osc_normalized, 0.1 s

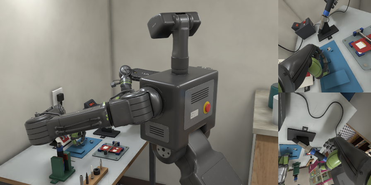R 432 -91 129, -30 90 -31, -42 -42 -80, 65, tips 15 7 124, 21 87 126, 4 87 125, -12 87 122, -28 90 109. L 481 133 10, -13 -6 -99, -40 91 0, 8, tips 18 -30 107, 18 -63 108, 6 -44 69, -10 -40 61, -21 -39 55. Base. Camera -571 893 657, 63 -71 -30, -75 -66 -1

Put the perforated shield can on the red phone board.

[0.000, 0.000, 0.000, 0.000, 0.000, 0.000, -0.35, 0.000, 0.000, 0.000, 0.000, 0.000, 0.000, 0.000, 0.000, 0.000, 0.000, 0.000, 0.000, 0.000, 0.000, 0.000, 0.000, -0.001, 0.032, 0.000, 0.000, 0.000, 1.00, 0.000, 0.006, 0.001, 0.000, 0.000, 0.000, 0.000, 0.000, -0.009, 0.000, -0.003, -0.007, -0.003, -0.003, -0.006, 0.000, 0.000, 0.000]
